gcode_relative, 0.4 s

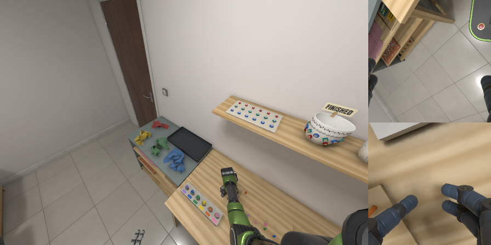R 439 -321 867, 5 4 -100, 86 51 7, 29, tips 0 -23 145, 12 23 146, -12 23 146. L 167 212 1011, 48 -5 -88, -87 8 -48, 126, tips 0 75 145, 12 -74 147, -12 -74 147. Base. Camera 117 -3 1845, 76 -3 -65, -4 -100 0

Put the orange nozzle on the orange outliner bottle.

T1 G91 G1 X20.1 Y-99.1 Z-8.3 A0.1 B0.0 C34.2 S29.1
